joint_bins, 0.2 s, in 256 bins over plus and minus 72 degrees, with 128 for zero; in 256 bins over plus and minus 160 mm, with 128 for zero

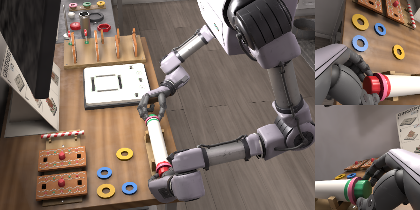R joints -38 24 92 141 -45 -79, 204 -178 915, 23 85 -47, 93 -5 36, 31, tips 15 25 124, 23 72 125, 5 71 125, -11 40 61, -27 38 56. L joints -28 3 112 50 -73 23, 227 102 915, -36 -83 -42, -82 6 57, 32, tips 16 -23 124, 23 -71 126, 5 -69 125, -11 -40 61, -27 -38 55. Torso joints 651. Base. Camera 459 1032 1926, -17 -77 -61, -98 22 0

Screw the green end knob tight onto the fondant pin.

124 128 144 94 142 174 44 128 128 128 128 128 128 128 128 128 128 128 127 128 128 128 122 131 129 141 146 106 46 128 128 128 128 128 128 128 128 128 128 128 127 128 128 127 128 128 128 128
